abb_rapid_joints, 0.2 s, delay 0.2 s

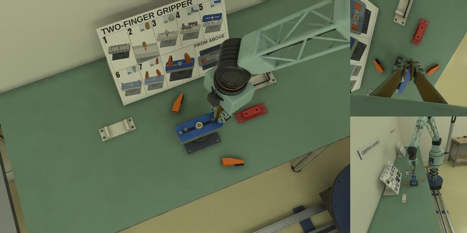R joints -19 45 96 0 39 -48, 806 271 99, 0 0 -100, -93 38 0, 8. Torso joints 164. Base. Camera 680 740 1244, 20 -31 -93, -85 -52 -1
MoveAbsJ [-19.3,44.7,96.0,-0.2,39.3,-48.4], vmax, fine, tool0;
g_MoveTo 8.2;
Set_torso [164.1];
Set_base [0.0,0.0,0.0];

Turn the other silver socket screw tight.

MoveAbsJ [-19.3,44.5,96.4,0.4,39.0,-35.1], vmax, fine, tool0;
g_MoveTo 0.3;
Set_base [0.2,0.1,0.0];
